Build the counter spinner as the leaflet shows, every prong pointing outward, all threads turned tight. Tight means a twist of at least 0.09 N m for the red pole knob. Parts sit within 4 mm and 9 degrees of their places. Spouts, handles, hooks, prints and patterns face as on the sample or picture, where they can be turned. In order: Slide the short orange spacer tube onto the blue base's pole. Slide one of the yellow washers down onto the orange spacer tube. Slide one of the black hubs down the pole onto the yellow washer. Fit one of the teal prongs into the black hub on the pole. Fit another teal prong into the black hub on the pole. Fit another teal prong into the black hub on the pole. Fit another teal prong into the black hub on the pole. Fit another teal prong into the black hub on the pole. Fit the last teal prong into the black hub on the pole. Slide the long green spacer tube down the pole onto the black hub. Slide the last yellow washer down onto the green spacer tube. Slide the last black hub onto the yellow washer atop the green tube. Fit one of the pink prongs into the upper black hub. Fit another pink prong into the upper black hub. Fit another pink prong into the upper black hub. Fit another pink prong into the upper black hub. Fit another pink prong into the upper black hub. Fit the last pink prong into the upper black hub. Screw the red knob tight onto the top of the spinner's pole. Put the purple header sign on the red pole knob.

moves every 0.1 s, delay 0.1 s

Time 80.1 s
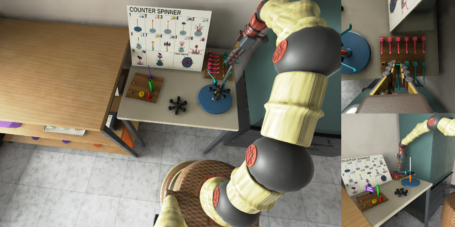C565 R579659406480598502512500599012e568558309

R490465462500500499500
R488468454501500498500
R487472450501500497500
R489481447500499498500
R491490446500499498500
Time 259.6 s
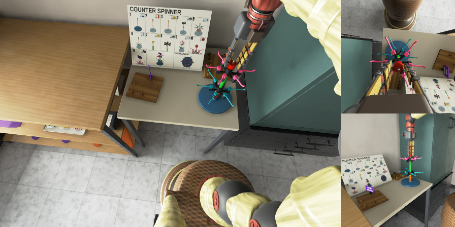C565 R559613358499600500400499496041e551527255

R501499498500497500500
R501499499500483500500
R501498499501468500500
R501498499501456500500
R501498498501448500500
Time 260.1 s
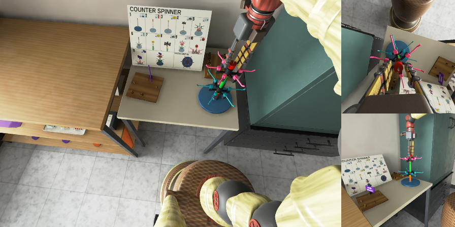C565 R559613358499600500404499472040e551527255

R501498499501444500500
R501498499501444500500
R501498499501444500500
R500499498501444500500
R500499498501444500500
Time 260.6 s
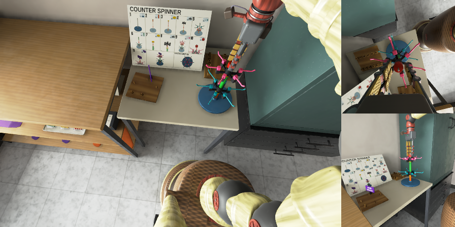C565 R560613358499600500473499404040e551527255

R501498499501444500500
R501498499501444500500
R501498499501444499500
R501498499501444499500
R501498499501444500500
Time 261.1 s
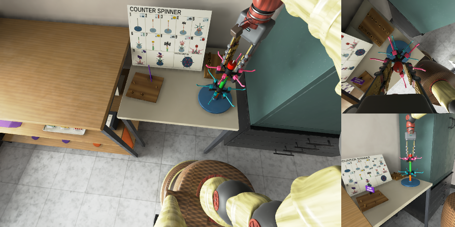C565 R559613358499600500570501428040e551527255

R501499498501444500500
R501499498501444500500
R500498499501444500500
R501498499501445500500
R501498499501445499500
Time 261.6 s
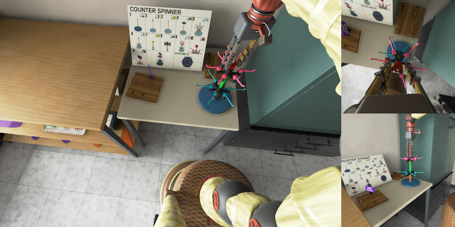C565 R559613358498600500597502524040e551527255

R501498499501444499500
R500498499501444500500
R500499499501444500500
R501499499501444500500
R501498498501444500500
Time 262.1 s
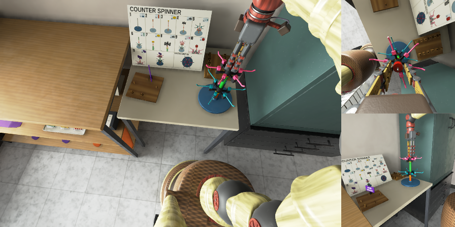C565 R559613358499600500528501596040e551527255

R501498498501444500500
R501498499501444500500
R501498499501444500500
R501499499501445500500
R500499499501451500500
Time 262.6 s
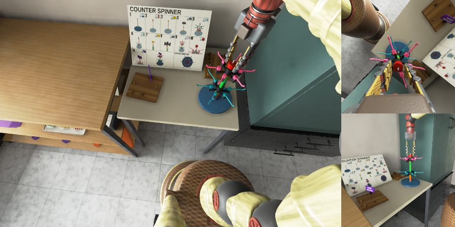C565 R560612358499600499431500573040e551527255

R500498499501460500500
R501498498501477500500
R501498498501492500500
hold
R501499499500500500460
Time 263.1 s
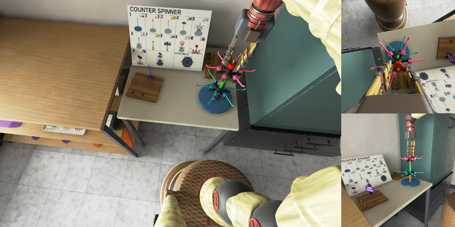C565 R560612358499600500403499523040e551527255

R501499499
hold
hold
hold
hold
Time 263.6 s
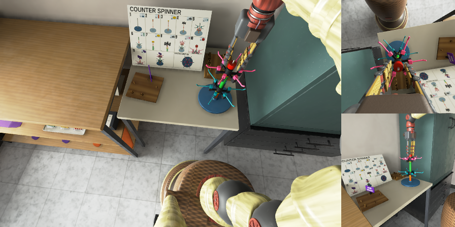C565 R560612358499600500403499523039e551527255

hold
hold
hold
hold
hold
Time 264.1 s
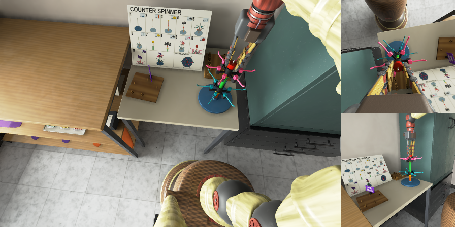C565 R560612358499600500403499523029e551527255

hold
R501499498500515500500
R501499498500532500500
R501499498499543500500
R501499499499549500500
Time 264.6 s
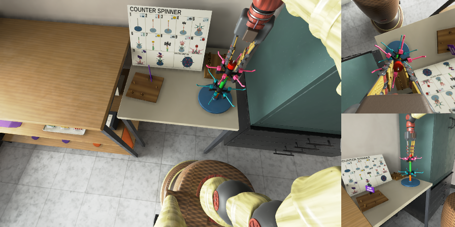C565 R560612358499600500410499544028e551527254

R501499498499552500500
R501499498499552501500
R501499499499552501500
R501499499498552501500
R501499499498552501500
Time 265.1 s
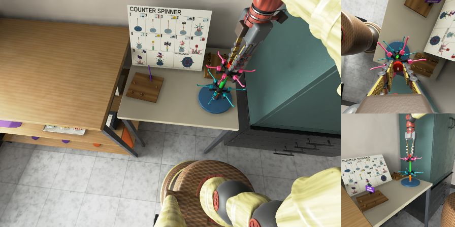C565 R560612358499600501483499599028e551527254

R501499499498553501500
R500499499498553501500
R500499499498552501500
R500499499498552501500
R500499499498552502500
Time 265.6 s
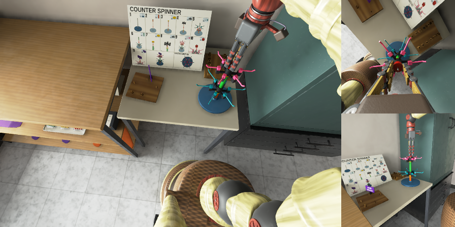C565 R560613358500600501572500569028e551527254

R501499499499552502500e501505505
R501499499499553502500
R501499500499553502500
R501499500500552502500
R501499500500552501500
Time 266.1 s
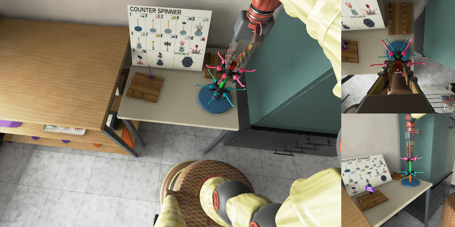C565 R560613358500600499598500479028e551528255

R501499500500553501500
R501499500500553501500
R501499500500552501500
R501499500500552501500
R501499500500552500500
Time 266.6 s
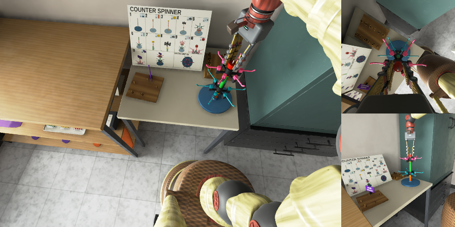C565 R559613358499600499538499407028e551528256

R501499499500553500500
R502499499500553500500
R502499499499552500500
R502499499499552500500
R502499499499552500500
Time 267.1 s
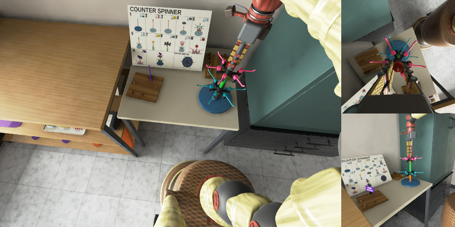C565 R560613358499600500444499417028e551528255

R502499499499551501500
R502499499499546501500
R502499499499538501500
R502499499499522501500
R502499499500508500500
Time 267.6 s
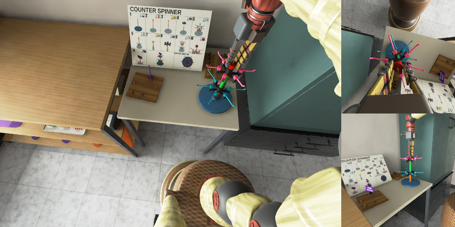C565 R560613358499600500401499489028e551528255

hold
hold
R502499499500499500512
hold
hold
hold
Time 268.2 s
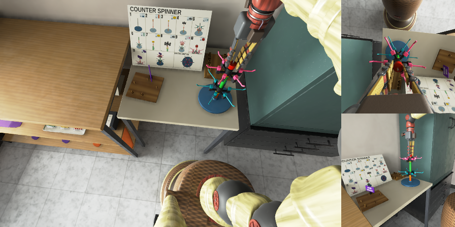C565 R560613358499600499400499496028e551528255

hold
hold
R500498498500498500500
R500498498501485500500
R500498499501470500500
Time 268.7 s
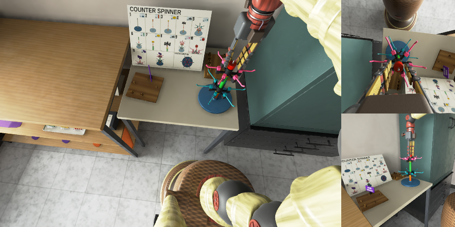C565 R560613358499600499400499492040e551528255

R500498498501458500500
R501499499501451500500
R501499499501448500500
R501498499500448500500
R501498498500448500500
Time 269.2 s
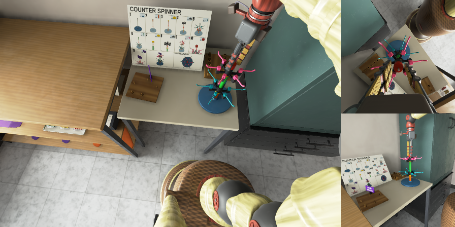C565 R559613358499600500439499420040e551527255

R501498499501448500500
R501498499501448500500
R501498498501447500500
R501499499501447500500
R501499499501448500500
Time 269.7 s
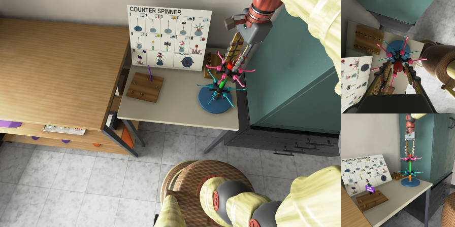C565 R560613358499600499532500405040e551527255

R500498499501448500500
R500498498501448500500
R501498498501448500500
R501499499501448500500
R501499499501448500500
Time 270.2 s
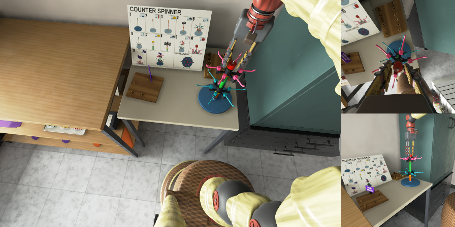C565 R560613358498600499596501473040e551527255

R501498499501448499500
R501498499501447499500
R500498499501447500500
R501499499501448500500
R501498499501448500500
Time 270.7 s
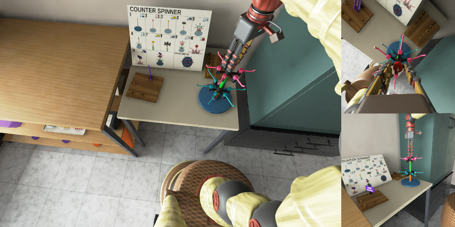C565 R559613358499600500576501565040e551527255

R501498498501448500500
R501498499501448500500
R501499499501448500500
R500499499501448500500
R500498498501448500500
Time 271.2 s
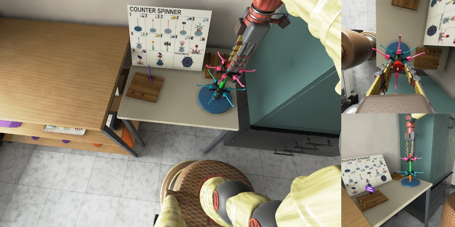C565 R560613358499600500489500599040e551527255

R501498498501447500500
R501498499501447500500
R501499499501449500500
R500499499501455500500
R501498499501463500500
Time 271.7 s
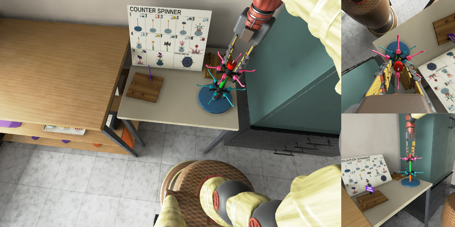C565 R560613358498600499413499548040e551527255

R501498499501478500500
R501498499501492500500
hold
R501499498500500500460
hold
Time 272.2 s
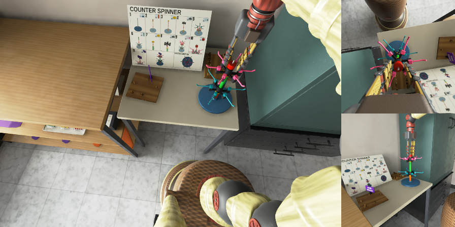C565 R560613358499600500403499523040e551527255

hold
R500498499
hold
hold
hold
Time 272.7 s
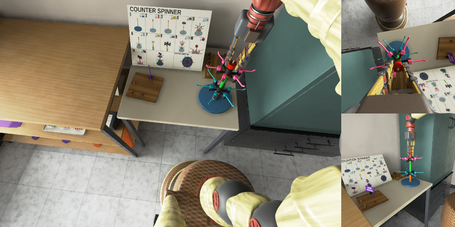C565 R559613358499600500403499523029e551527255

hold
hold
hold
R501498499500516500500
R501498499500534500500
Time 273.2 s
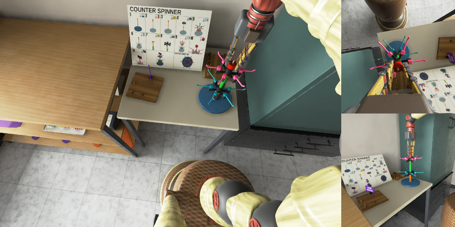C565 R559613358499600500403499525028e551527255

R501498499499546500500
R501498499499552500500
R501498499499555500500
R501499499499556500500
R501499499499556501500
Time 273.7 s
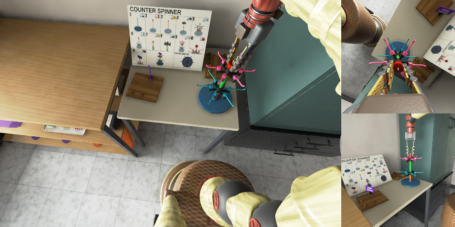C565 R560613358499600500461500592028e551527255

R501499499499556501500
R501499499499556501500
R500499499499556501500
R500499499498556501500
R500499499498556501500
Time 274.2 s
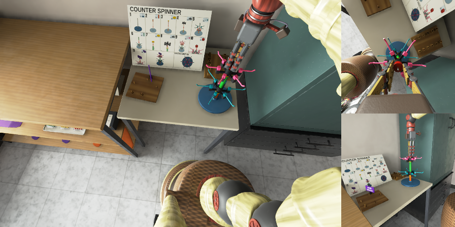C565 R560613358499600501560500580028e551527254

R501499499499556501500
R501499500499556501500
R501499500499556501500
R501499500499556501500
R501499499500556501500
